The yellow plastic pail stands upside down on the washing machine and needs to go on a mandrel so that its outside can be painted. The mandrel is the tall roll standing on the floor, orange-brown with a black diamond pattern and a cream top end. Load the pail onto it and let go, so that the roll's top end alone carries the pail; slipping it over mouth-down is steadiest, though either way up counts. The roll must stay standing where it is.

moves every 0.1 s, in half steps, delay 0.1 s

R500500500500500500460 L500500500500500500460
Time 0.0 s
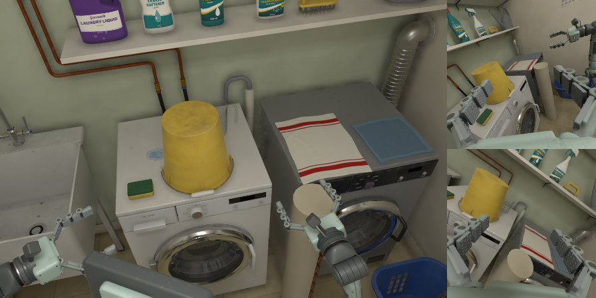C543 R540679403472507596590467528116e573759342 L419665370579507561561509421116e318727340

R497504510500498496460 L499506513501500504460
R490510525501496491460 L497514533505500509460
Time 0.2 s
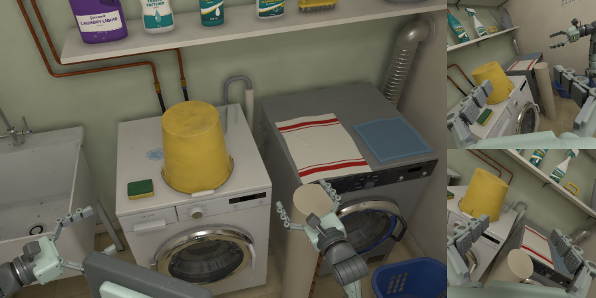C543 R540679403472507596590467529116e573759342 L419665370579507562561509421116e318727340

R484518542500494487460 L495524555507500514500
R479522553499492481460 L494530570509502518500
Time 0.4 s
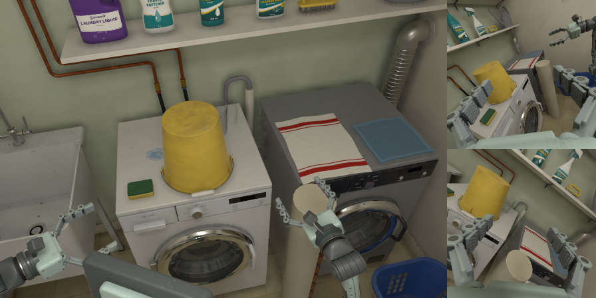C543 R539681406471508595588463530100e573759341 L418667375578509562560514421113e318729341

R476524562502490476467 L492536582510502522460
R474526567502488476500 L491540591513500525463
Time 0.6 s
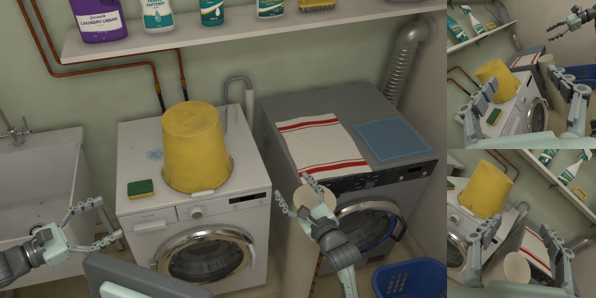C543 R536683413468511594583456533071e573759341 L418671383578513561558521421090e320731342

R473530570502488476500 L488542594513500525500
R473530570501488474500 L488542594513500525500
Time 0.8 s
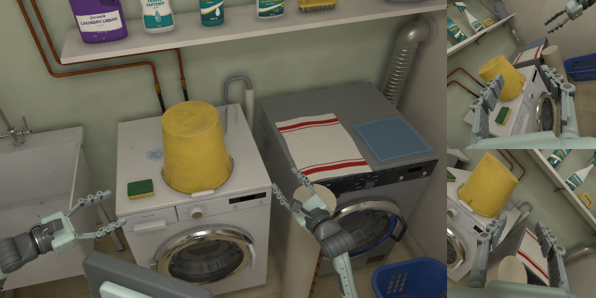C543 R533686420465513593577448537060e574758341 L417676394577517562555531422075e321734344

R473530570501488474500 L486544595514498527500
R473530570502488476500 L488542594514500527500
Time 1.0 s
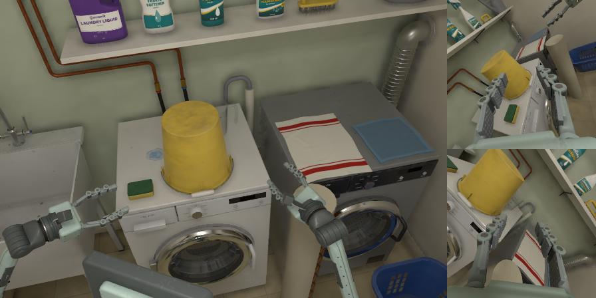C543 R530690428462517591570441540060e575756341 L416680404575521562551540424060e323736346

R473528570502488476500 L488542594512500526500
R473526570501488474500 L486542595513498525500
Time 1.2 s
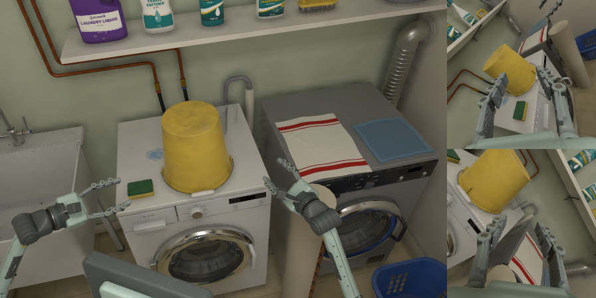C543 R527693436459520589562435543060e576752341 L414685415573526563546549426060e325737348

R472526568503488473500 L486540595514500527500
R472528568503488473500 L488540594514500527500
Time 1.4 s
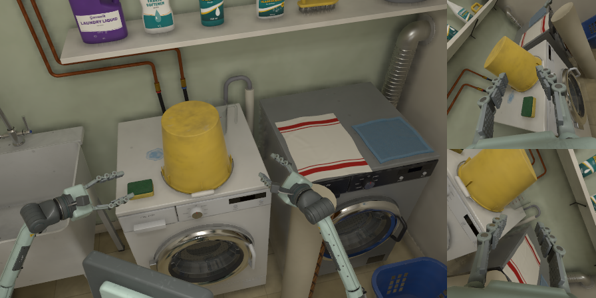C543 R524696444458524587553429546060e579746342 L413690425571530564541557429060e327738351

R474528567502488476500e524394495 L488538590513500525500
R476524562501488478500 L490534583513500523500
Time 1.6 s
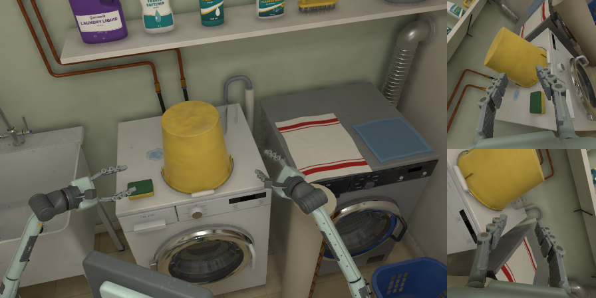C543 R521699452456528585543423547060e581738342 L412695435568533565534564431060e330737354

R479524559501490478500e508330482 L492532582512498521500
R482522562502492478500e483320500 L492532586513498523500
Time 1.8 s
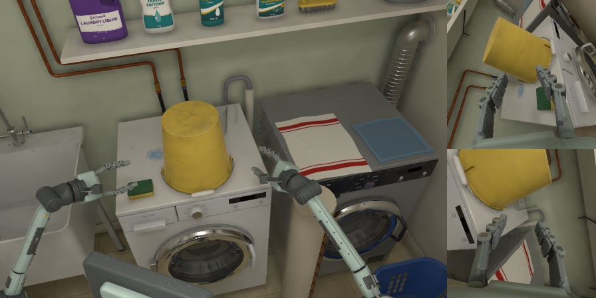C543 R518702459455532583535420549060e584722340 L411699445565536566528570434060e333737357

R476526569502490476500e464356530 L492536588513500525500
R474528574501488474500 L494538594514500525500
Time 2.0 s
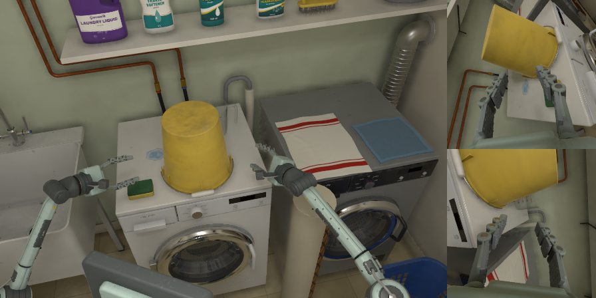C543 R516705466455536582526417550060e582702340 L410703454562539568521575438060e335736360

R472526574501488474500 L496534598514500525500
R471524572502488476500 L498534597514500527500
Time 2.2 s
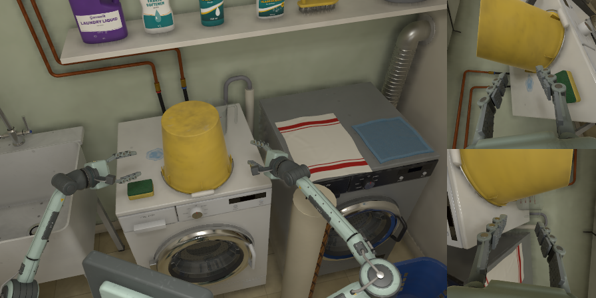C543 R513708474455540580515415551060e577691346 L410707465559541570513580441060e339735363

R473524572502488476500 L499532594515498524500
R477522564502488478500 L502526585514498520500
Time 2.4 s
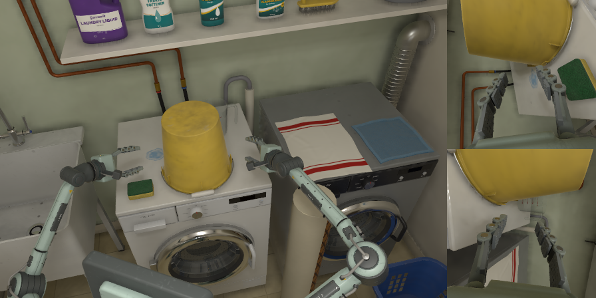C543 R510711482456544578505414551060e572686354 L409711475555544571504584445060e344733368

R479518553502490482500 L502520570511498519500
R484512538501494487500 L502512551507498514500
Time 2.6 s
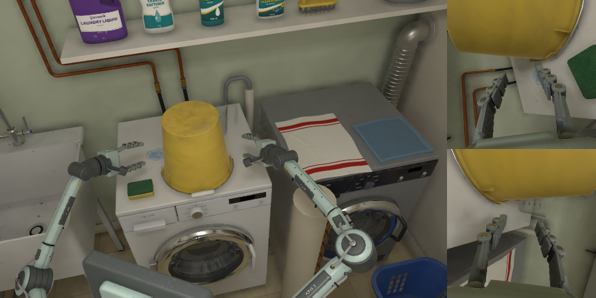C543 R508714489456547576495414551060e567684361 L410715484552544573498586449060e349731371

R490506525501496491500 L501506532505500509500
L499502515
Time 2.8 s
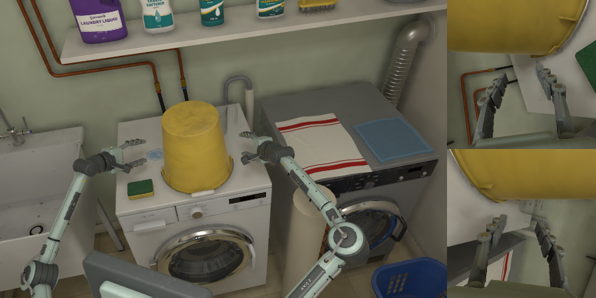C543 R506715492457549575490414550060e563684366 L410716489549545574494587451060e353729373

R499500503 L500498504
hold
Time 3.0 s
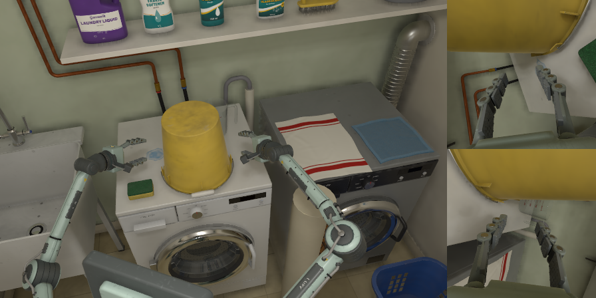C543 R506715493457550575489414550060e562684367 L410716490549545574493587452060e354729374

hold
hold
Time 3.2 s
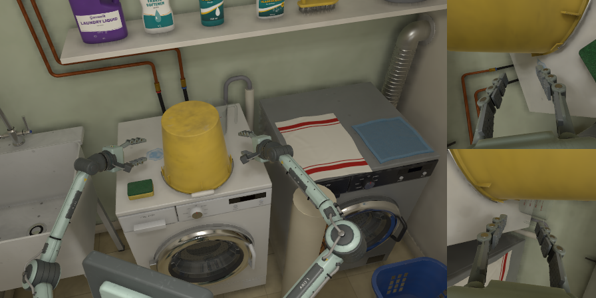C543 R506715493457549575489414550060e562684367 L410716490549545575493587452060e354729374

R498500501 L503500501
R489502506 L511502507
R479506512 L523504511
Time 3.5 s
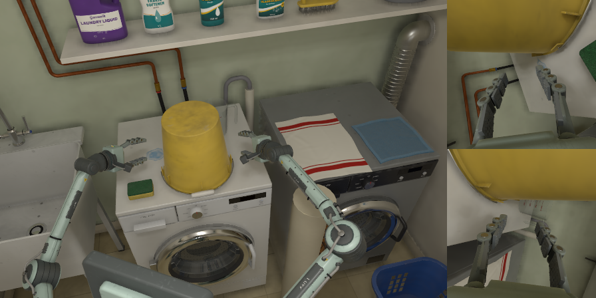C543 R506715493457549575489414550060e562684367 L410716491549545575493587452060e354729374

R468510518 L536508517
R462510518 L544508520
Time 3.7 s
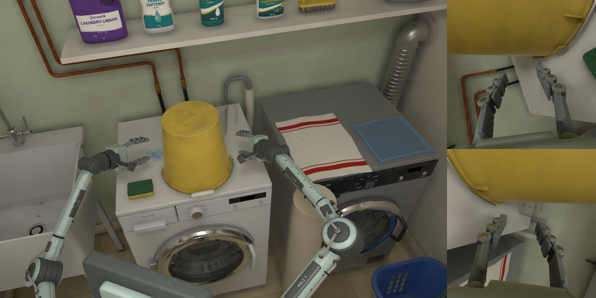C543 R503716495457549575489414550060e561683369 L413717492549545575493587452060e356728375

R460510513 L545508517
R462506508 L542506510
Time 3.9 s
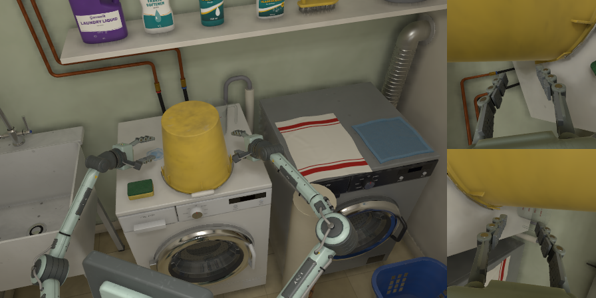C543 R499717497457549575489414550060e558682372 L419718494549545575493587452060e360728377

R465502502 L536502504e525504510
R468502499 L530500502
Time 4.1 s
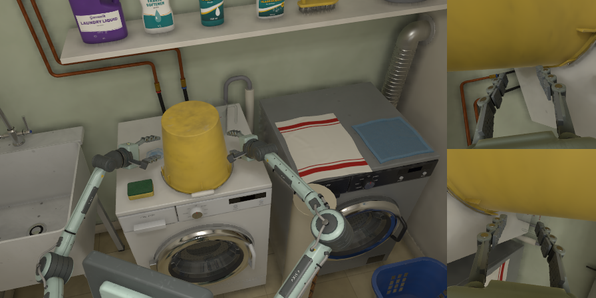C543 R494718498457549575489414550060e555680373 L423718495549545575493587452060e363727378

R471500498 L528500500
R469498497 L532496499
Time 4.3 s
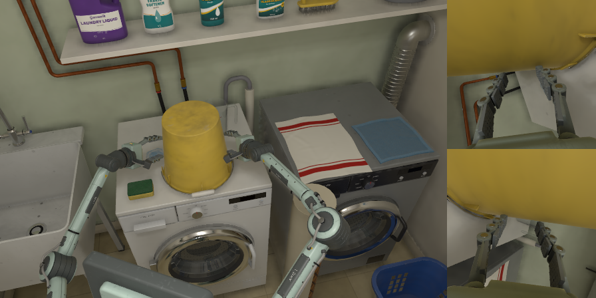C543 R492718498458550576489414550060e553679374 L425718496548546575493587452060e365728379

R469492497 L535490498
R469482497 L535480498
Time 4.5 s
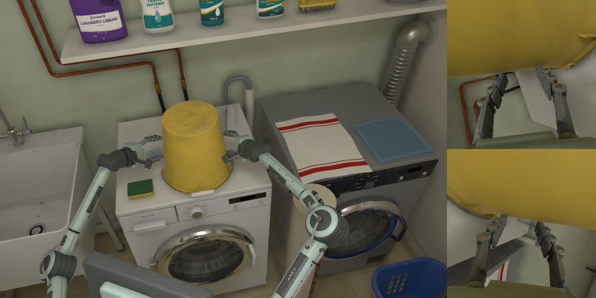C543 R492718498459550576489414550060e552677374 L425719496546547575492587451061e365727379

R471464496 L535462496502504493497
R472446493 L536444493502504493496
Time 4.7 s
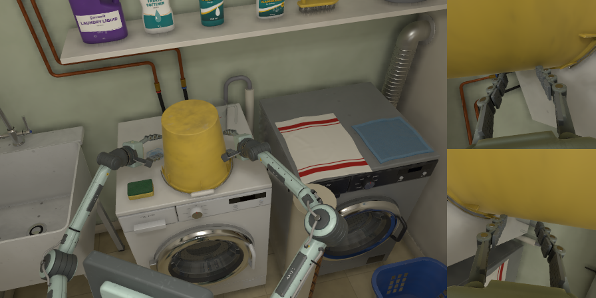C543 R492716498459550576489414551060e551676374 L425717496546547575492587451061e366726380

R474428493 L537424495504504492508
R476414494 L538410494504506492500
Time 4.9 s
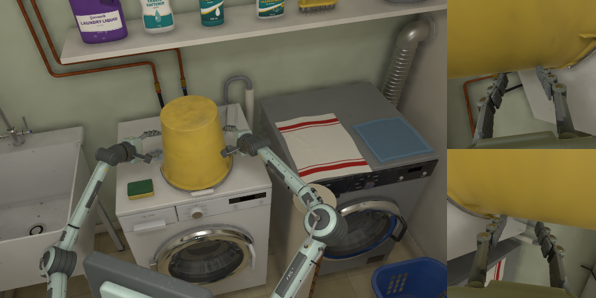C543 R492710498460550576489414551060e550675373 L425711496545547576492587451061e367722380

R480406492 L544402492
R486404492 L550400492
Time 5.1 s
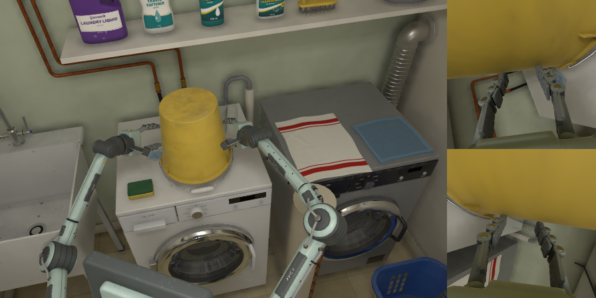C543 R492701498460551576489415551060e550673373 L426702496546547576491587451058e369716381

R494412489 L556408490
R498426490 L560420488
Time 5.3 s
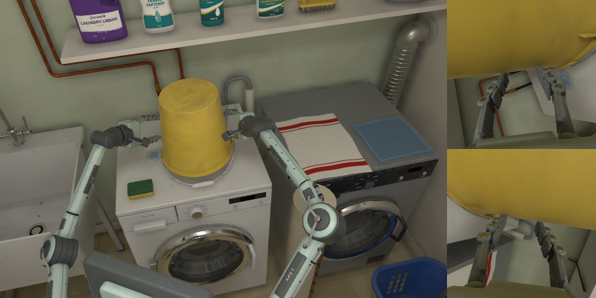C543 R494691497460551576489415551060e549671372 L428692495546547576492587451060e372709381

R498444490 L562440490
R497462491 L560458490
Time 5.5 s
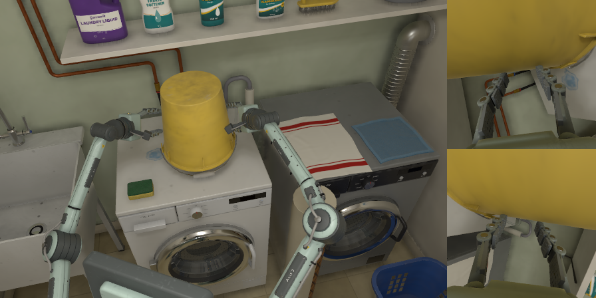C543 R497684497460551576489415551060e548670371 L430685495546547576491587451060e376703381

R488480492 L550476492
R476490494
